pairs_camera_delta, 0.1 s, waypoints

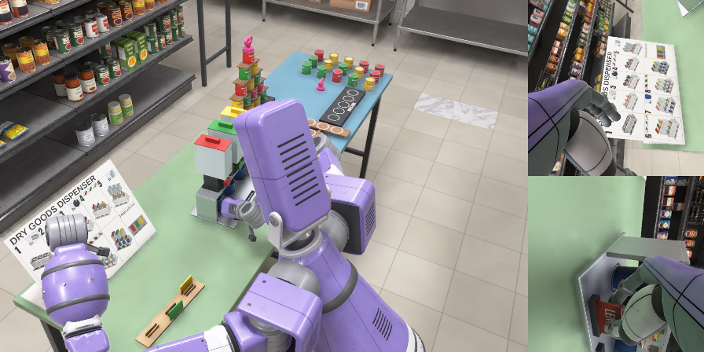R -94 118 1768, 21 -3 98, -97 -14 21, 0, tips 15 37 124, 23 54 125, 6 51 125, -10 43 56. L -472 191 1144, -44 73 52, 14 63 -76, 68, tips 15 -5 125, 24 -88 125, 7 -88 125, -10 -40 66. Base. Camera 1248, 3 -78 -63

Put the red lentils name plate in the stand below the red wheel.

R: position x=+0 y=+0 z=+0 rotation rx=-0.3 ry=+0.1 rz=-0.1 grip=+1 thumb thumb_x=+0 thumb_y=-1 thumb_z=+0 index index_x=+0 index_y=+1 index_z=+0 middle middle_x=+0 middle_y=+1 middle_z=+0 ring ring_x=+0 ring_y=-1 ring_z=+0 | L: position x=+0 y=+0 z=+0 rotation rx=-0.5 ry=-0.1 rz=+0.3 grip=+1 thumb thumb_x=+0 thumb_y=+0 thumb_z=+0 index index_x=+0 index_y=+0 index_z=+0 middle middle_x=+0 middle_y=+0 middle_z=+0 ring ring_x=+0 ring_y=+0 ring_z=-2 | base forward=+0 left=+0 turn_left=+0.0
